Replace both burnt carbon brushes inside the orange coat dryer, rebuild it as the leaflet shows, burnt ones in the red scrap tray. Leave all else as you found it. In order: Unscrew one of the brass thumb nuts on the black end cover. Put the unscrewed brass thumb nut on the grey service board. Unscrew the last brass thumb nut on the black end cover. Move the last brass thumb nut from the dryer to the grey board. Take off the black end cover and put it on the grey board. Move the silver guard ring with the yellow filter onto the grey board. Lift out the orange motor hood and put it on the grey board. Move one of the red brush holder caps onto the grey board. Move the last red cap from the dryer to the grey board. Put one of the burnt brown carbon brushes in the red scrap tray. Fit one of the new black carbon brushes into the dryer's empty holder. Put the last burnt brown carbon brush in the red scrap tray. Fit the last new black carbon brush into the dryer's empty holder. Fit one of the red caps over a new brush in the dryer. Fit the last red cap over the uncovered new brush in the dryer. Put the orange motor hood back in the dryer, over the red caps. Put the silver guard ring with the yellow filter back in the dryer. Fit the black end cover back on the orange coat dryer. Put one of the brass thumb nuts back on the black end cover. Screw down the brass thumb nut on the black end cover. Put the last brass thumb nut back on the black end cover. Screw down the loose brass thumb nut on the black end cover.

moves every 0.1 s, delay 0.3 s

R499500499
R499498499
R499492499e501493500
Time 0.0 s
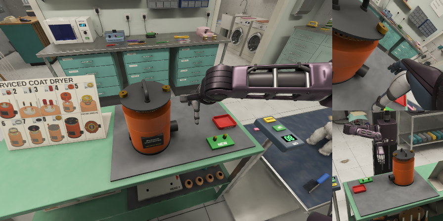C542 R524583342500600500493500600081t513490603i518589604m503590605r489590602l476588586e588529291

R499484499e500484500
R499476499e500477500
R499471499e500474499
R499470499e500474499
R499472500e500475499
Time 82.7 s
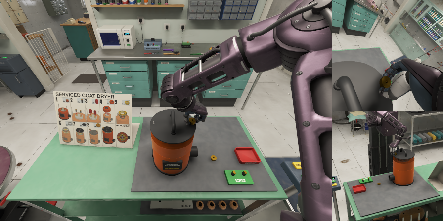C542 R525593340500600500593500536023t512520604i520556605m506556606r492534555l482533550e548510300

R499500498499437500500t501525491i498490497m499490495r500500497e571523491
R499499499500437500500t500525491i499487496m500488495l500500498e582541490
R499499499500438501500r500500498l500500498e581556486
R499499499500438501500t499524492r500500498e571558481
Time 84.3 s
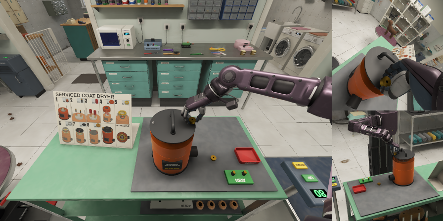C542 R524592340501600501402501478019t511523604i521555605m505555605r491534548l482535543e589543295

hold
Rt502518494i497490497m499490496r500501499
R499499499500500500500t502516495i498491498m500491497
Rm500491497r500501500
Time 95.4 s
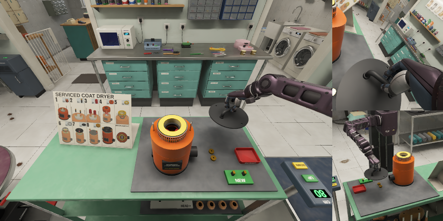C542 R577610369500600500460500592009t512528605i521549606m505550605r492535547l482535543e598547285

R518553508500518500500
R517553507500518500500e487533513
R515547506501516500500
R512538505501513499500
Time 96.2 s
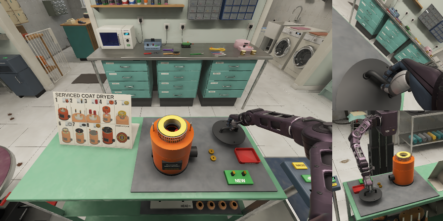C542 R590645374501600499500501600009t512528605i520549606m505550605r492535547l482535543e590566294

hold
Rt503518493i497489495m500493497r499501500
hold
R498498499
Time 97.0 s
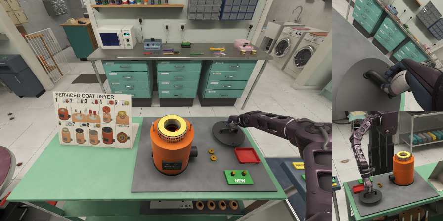C542 R590645375501600500500500600009t512529604i519549605m505550605r491536547l482535543e590566294

R498512498
R499515499
R499514499t502514495i499492497m500495497
R499509498t501505499i500497499m500498499
R499505498t500499500i500501500m500501500
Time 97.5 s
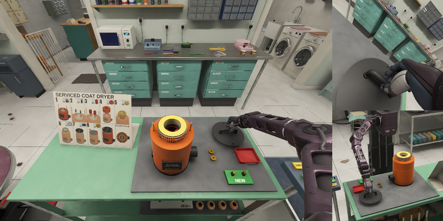C542 R590649375501600500500500600009t512529604i519549605m505550605r491536547l482535543e588570295

R499500499t500497500i500503500m500503500
Rt500495500i500505500m500505500
Rt500493500i500507500m500507500r500498502l500500502
Rt500495500i500505500m500504500r500498503l500499502
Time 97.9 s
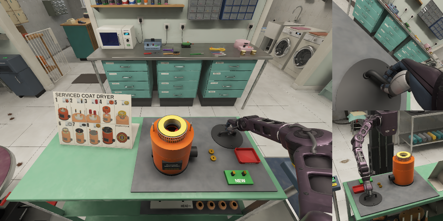C542 R590652375501600500500500600013t512526605i519551606m505552605r491536547l482535543e587572295

Rt500498500r500498506l501498505
Rl500499503
Rl500500502
R499499498r500500502l500500501
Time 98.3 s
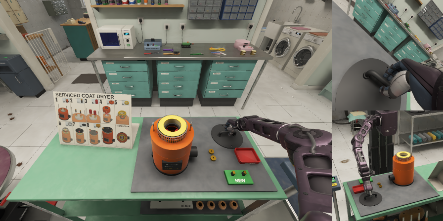C542 R590652375501600500500500600024t512521605i519557606m505558605r491534550l482533545e587572295

Rl501499502
Rr500500502
hold
Rl500500501
hold
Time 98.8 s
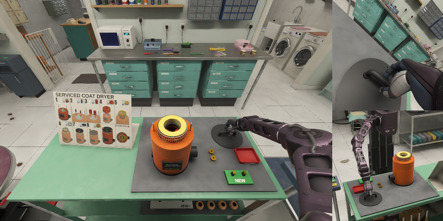C542 R590652375501600500500500600024t512521605i519558606m505558605r491533555l482532549e587572295

R498490498l500501501
R496475497
R490460494500500501500t501492500i500508500m500508500e518469491
R480451490e522467484
R472447487
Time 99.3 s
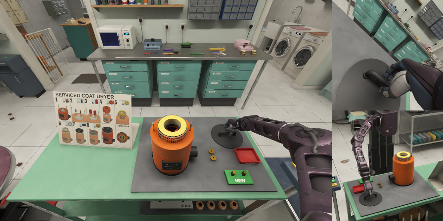C542 R589646374501600500500500600025t512521605i519558606m505558605r491534555l482533550e589569294

R469445486
R468445485t500499500
R468446485
R468446486
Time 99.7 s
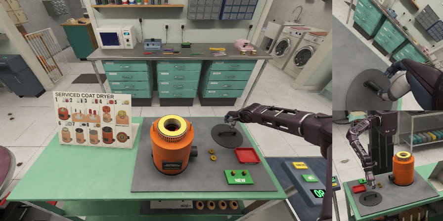C542 R581629371500600500500500600039t513513605i520565606m505565605r491534555l482533550e596556289

R469446486e504476491
R467447486e500475495
R463449485
R457455485
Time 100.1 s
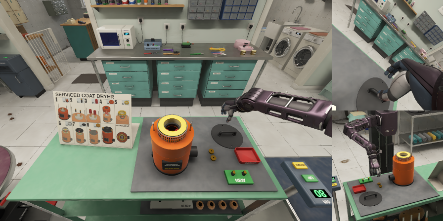C542 R568605365500600501500499600040t513513605i520566606m505565605r491534555l482533550e600547284

R451462485
R446472486
R441480487e476482520
R438489487e471482523
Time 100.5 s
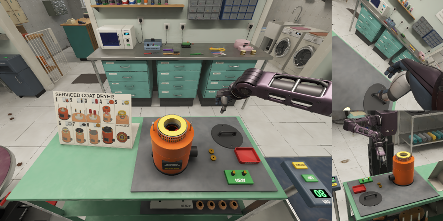C541 R554590360500600500501500600040t513513605i520566606m505565605r491534555l482533550e597539285

R437496488e465480524
R437500488e461483525
R438502489e458487524
R444502490e461492521
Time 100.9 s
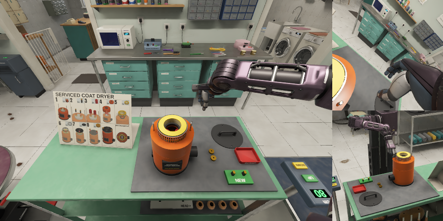C542 R531585356500600500500500600040t513513605i520566606m505565605r491534555l482533550e586531294

R455502491e467495516
R470500494e478497510
R485500496
hold
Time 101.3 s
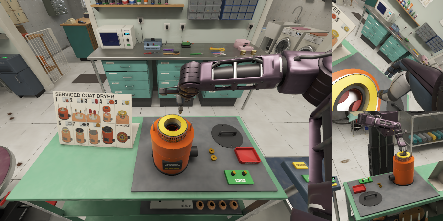C542 R509586352500600500500500600040t513513605i520566606m505565605r491534555l482533550e571527302

hold
hold
hold
hold
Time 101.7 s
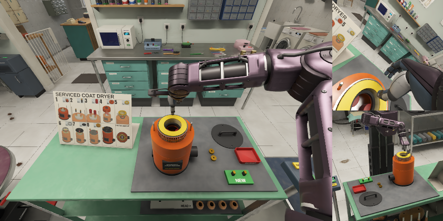C542 R506586351500600500500500600040t513513605i520566606m505565605r491534555l482533550e568527304

hold
R499500500
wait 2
R499499499
hold
R499501499
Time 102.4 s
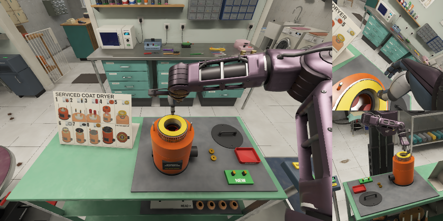C542 R506586352500600500500500600040t513513605i520566606m505565605r491534555l482533550e568527304

R499510499
R500520499
R500525499
R500525499
R499521499
R499517499t500506500i500494500m500495500
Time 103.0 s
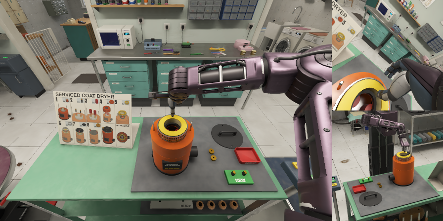C542 R506591352500600500500500600040t513513605i520566606m505565605r491534555l482533550e568531305

R499512499e499504502
R499507499i500494500m500495500
Rt500505500i500494500m500495500
Rt500505500i500494500m500495500
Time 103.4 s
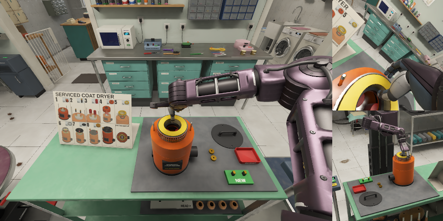C542 R506600352500600500500500600032t513517605i520561606m505562605r491534555l482533550e567534307

Rt500505500i500494500m500495500
Rt500505500i500499500m500495500
Rt500505499m500495500
Rt500500499m500495500
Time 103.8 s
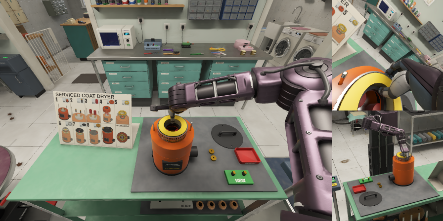C542 R506600352500600500500500600022t513521605i520556606m505557605r491534555l482533550e567535307

Rt500506499i500495499m500498499l500500499
Rt501514496i499491498m500495497r500500498l500500498
Rt502523492i499488496m499492495l501500498
R499496498t502524491i498488496m499490495r500500497l501500498
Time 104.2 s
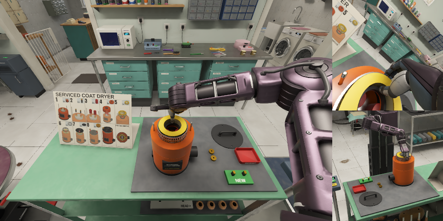C542 R506600352500600500500500600018t513523605i520554606m505553606r491534555l482533550e567535307

R499487498l501500498
R499475499t502522492i498488496r500500498
R499465499r500500498l500500498
R504460498m500491497r500500498
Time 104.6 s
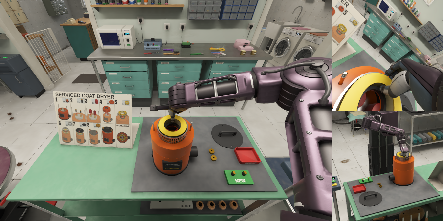C542 R506599352500600500500500600016t513525604i519553605m505553604r491534553l482533548e567534306

R519465497t502523491r500500498l500500498e520483483
R536474497r500500498e533490478
R550486496r500501498l500501498e543500474
R557495495r500501498e547507471
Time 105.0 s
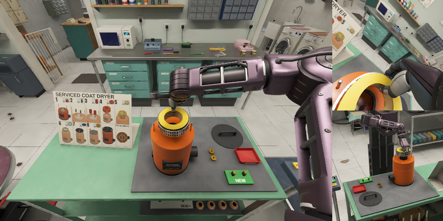C542 R511584351500600500500500600016t513524605i520553605m505552605r492533550l482533545e571527302

R559500495e546512468
R557502494500500500500r500501499l500501499e543515466
R554508491e539519466
R547517487r500501499e534522468
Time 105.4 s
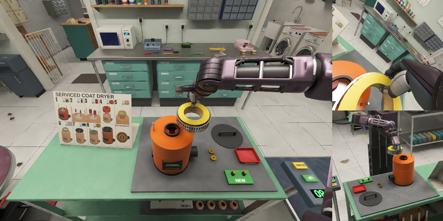C542 R533582350500600500500500600016t513524604i520553605m505553605r492534548l482534544e588529291

R529533482r500501499e525524477
R512546477e515523487
R499552475r500501500
R495554474
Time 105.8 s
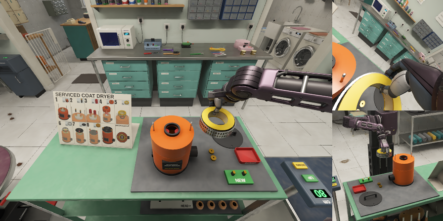C541 R548589346499600500500500600016t513524604i520553605m505553605r492535547l482535543e601537280

R494555474
R496554475
R496555478
R497556483
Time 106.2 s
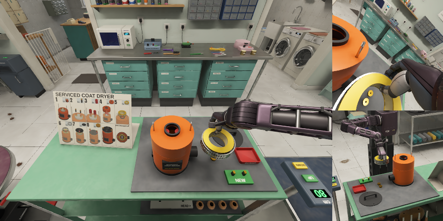C542 R548610336500600500500500600016t513524604i520553605m505553605r492536547l482535543e604547278

R496556488e496533506
R497553492e495534505
R499545495e494527505
R500533497
